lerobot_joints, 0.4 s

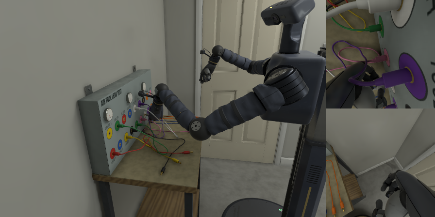R joints 55 70 -35 119 79 -96 91, 465 -303 1050, -8 52 -85, 70 -58 -42, 11, tips 17 28 106, 17 66 108, 6 43 74, -10 40 66, -22 39 60. L joints 54 11 -40 74 37 -84 163, 705 48 928, 64 -62 -46, 16 -47 87, 1, tips 17 -35 106, 19 -57 108, 7 -45 62, -10 -43 56, -22 -42 51. Torso joints 683. Base. Camera 170 988 1369, 40 -85 -35, -91 -41 -5
{"right_j1.pos": 55.3, "right_j2.pos": 70.3, "right_j3.pos": -35.0, "right_j4.pos": 119.1, "right_j5.pos": 79.0, "right_j6.pos": -96.3, "right_j7.pos": 90.7, "right_grip.pos": 11, "right_thumb_x.pos": 17.5, "right_thumb_y.pos": 28.5, "right_thumb_z.pos": 106.5, "right_index_x.pos": 17.5, "right_index_y.pos": 65.5, "right_index_z.pos": 107.7, "right_middle_x.pos": 6.4, "right_middle_y.pos": 43.4, "right_middle_z.pos": 74.1, "right_ring_x.pos": -9.6, "right_ring_y.pos": 40.1, "right_ring_z.pos": 66.4, "right_little_x.pos": -21.6, "right_little_y.pos": 38.8, "right_little_z.pos": 59.6, "left_j1.pos": 54.3, "left_j2.pos": 11.1, "left_j3.pos": -40.3, "left_j4.pos": 73.8, "left_j5.pos": 36.8, "left_j6.pos": -84.4, "left_j7.pos": 163.2, "left_grip.pos": 1, "left_thumb_x.pos": 16.8, "left_thumb_y.pos": -34.8, "left_thumb_z.pos": 105.8, "left_index_x.pos": 18.6, "left_index_y.pos": -56.7, "left_index_z.pos": 107.6, "left_middle_x.pos": 6.7, "left_middle_y.pos": -44.9, "left_middle_z.pos": 62.1, "left_ring_x.pos": -9.8, "left_ring_y.pos": -43.0, "left_ring_z.pos": 55.7, "left_little_x.pos": -22.3, "left_little_y.pos": -41.6, "left_little_z.pos": 50.6, "t1.pos": 682.5, "forward.pos": 0.0, "left.pos": 0.0, "turn_left.pos": 0.0}

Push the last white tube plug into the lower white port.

{"right_j1.pos": 55.5, "right_j2.pos": 69.7, "right_j3.pos": -35.2, "right_j4.pos": 118.8, "right_j5.pos": 78.6, "right_j6.pos": -96.6, "right_j7.pos": 90.7, "right_grip.pos": 11, "right_thumb_x.pos": 17.4, "right_thumb_y.pos": 28.5, "right_thumb_z.pos": 106.5, "right_index_x.pos": 17.4, "right_index_y.pos": 65.2, "right_index_z.pos": 107.6, "right_middle_x.pos": 6.3, "right_middle_y.pos": 43.3, "right_middle_z.pos": 73.9, "right_ring_x.pos": -9.6, "right_ring_y.pos": 40.1, "right_ring_z.pos": 66.4, "right_little_x.pos": -21.4, "right_little_y.pos": 38.7, "right_little_z.pos": 59.6, "left_j1.pos": 54.7, "left_j2.pos": 6.6, "left_j3.pos": -37.5, "left_j4.pos": 70.3, "left_j5.pos": 27.7, "left_j6.pos": -86.7, "left_j7.pos": 171.1, "left_grip.pos": 0, "left_thumb_x.pos": 21.4, "left_thumb_y.pos": -63.0, "left_thumb_z.pos": 85.9, "left_index_x.pos": 24.6, "left_index_y.pos": -30.8, "left_index_z.pos": 86.7, "left_middle_x.pos": 6.6, "left_middle_y.pos": -44.9, "left_middle_z.pos": 62.2, "left_ring_x.pos": -10.1, "left_ring_y.pos": -43.5, "left_ring_z.pos": 54.9, "left_little_x.pos": -22.1, "left_little_y.pos": -41.6, "left_little_z.pos": 50.7, "t1.pos": 683.0, "forward.pos": 0.1, "left.pos": 0.0, "turn_left.pos": 0.0}
